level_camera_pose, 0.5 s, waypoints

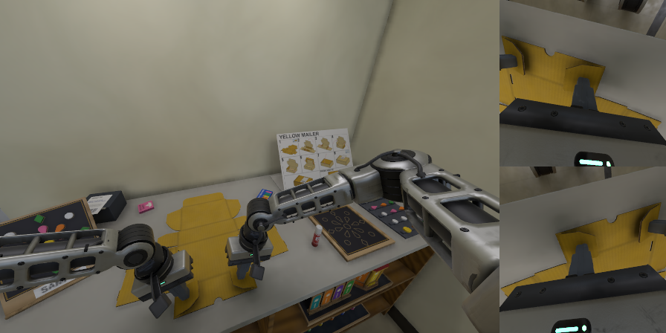R -24 478 271, -23 97 -8, -92 -24 -31, 0. L -166 479 223, 23 97 7, -92 24 -31, 0. Base. Camera 1284, 0 47 88, 100 0 0
R494620318477597492408476469000 L459620306523597507408524469000 B500500500

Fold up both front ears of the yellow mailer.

R504603329489599497406489469000 L444603308512599503406512469000
